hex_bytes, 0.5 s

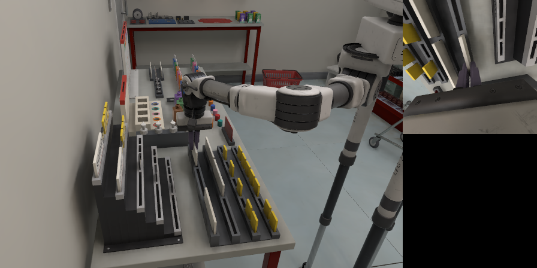R -11 573 873, 0 100 0, -99 0 -17, 5. Base. Camera 656, 1 52 86, 100 -3 0

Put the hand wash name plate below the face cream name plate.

C6DA075A2800800800FFF800800800
